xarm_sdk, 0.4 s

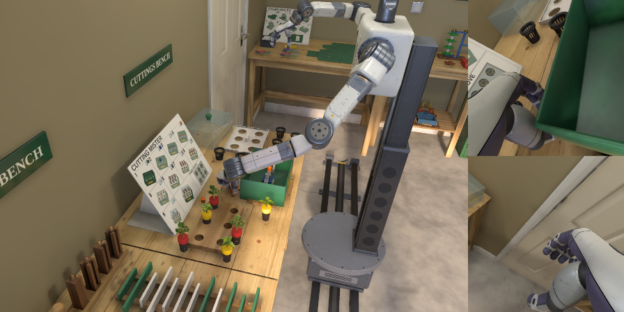R 500 -383 1181, 0 0 -100, 100 0 0, 65, tips 15 7 125, 21 87 125, 4 87 125, -12 88 122, -27 88 109. L 533 447 820, -7 -11 -99, -58 82 -5, 24, tips 15 -27 124, 24 -66 126, 6 -66 126, -10 -40 66, -21 -39 59. Base. Camera 230 1631 1771, 21 -81 -54, -97 -26 2
right.set_servo_cartesian([499.7, -383.4, 1181.1, 180.0, 0.0, 90.0])
right.set_gripper_position(577)
right.move_thumb(14.5, 7.0, 124.8)
right.move_index(21.0, 86.9, 125.2)
right.move_middle(4.1, 87.4, 125.4)
right.move_ring(-12.4, 87.9, 121.7)
right.move_little(-27.3, 88.3, 109.5)
left.set_servo_cartesian([532.6, 447.0, 820.2, -176.9, -7.0, -145.1])
left.set_gripper_position(211)
left.move_thumb(14.8, -27.1, 124.3)
left.move_index(23.7, -65.9, 125.7)
left.move_middle(6.4, -65.9, 125.6)
left.move_ring(-9.6, -40.1, 66.2)
left.move_little(-21.0, -39.4, 59.4)
base.move(0.0, 0.0, 0.0)

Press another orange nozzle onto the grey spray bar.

right.set_servo_cartesian([499.7, -383.4, 1181.0, 180.0, 0.0, 90.0])
right.move_thumb(14.6, 6.7, 124.8)
right.move_middle(4.0, 87.5, 125.4)
right.move_ring(-12.5, 87.7, 121.7)
right.move_little(-27.7, 90.0, 109.4)
left.set_servo_cartesian([532.7, 447.2, 820.4, -176.9, -6.9, -145.1])
left.set_gripper_position(0)
left.move_thumb(14.8, -34.7, 124.3)
left.move_index(23.7, -55.5, 125.7)
left.move_middle(6.4, -55.4, 125.6)
left.move_ring(-9.7, -40.0, 66.2)
left.move_little(-21.6, -39.4, 59.6)
